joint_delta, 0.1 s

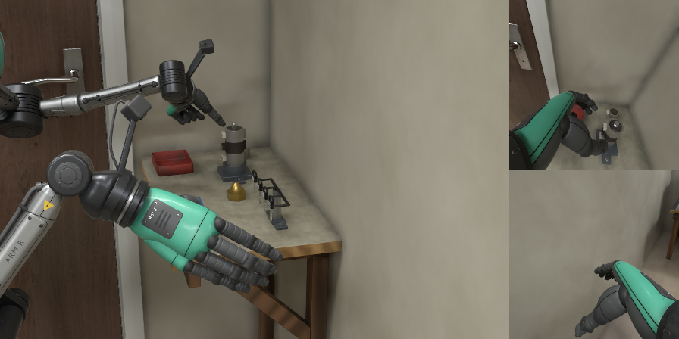R joints 7 23 4 141 11 -82 89, 493 -243 248, 65 50 -57, 58 -81 -5, 96, tips 15 -12 123, 21 106 124, 4 106 125, -13 107 122, -28 104 102. L joints 15 51 -5 107 -3 -102 137, 487 536 155, 61 34 -72, 49 -87 0, 59, tips 15 -10 125, 24 -84 125, 6 -84 125, -10 -40 66, -22 -39 59. Torso joints 271. Base. Camera 432 -1109 692, 9 92 -37, 100 -9 0

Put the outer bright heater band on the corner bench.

R500500500501500500500500 L496494500499480496524499i500500500m500499500r500500500l500500500 B500500500
